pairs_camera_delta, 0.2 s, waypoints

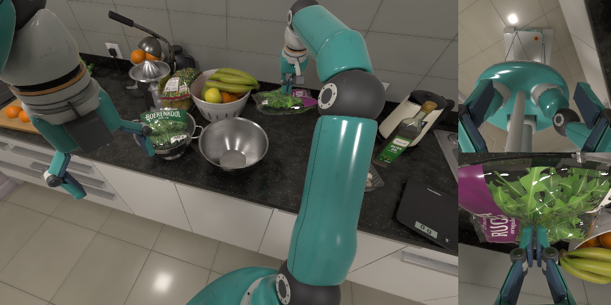R 190 -214 701, 6 47 88, -100 8 3, 2. L -170 28 319, 0 64 77, 73 -53 44, 96. Camera 1510, 0 -64 -77

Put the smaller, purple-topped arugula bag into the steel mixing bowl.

R: position x=-46 y=+23 z=-17 rotation rx=-3.2 ry=-0.7 rz=+0.6 grip=+1 | L: position x=+0 y=+0 z=+0 rotation rx=+0.1 ry=+0.0 rz=+0.0
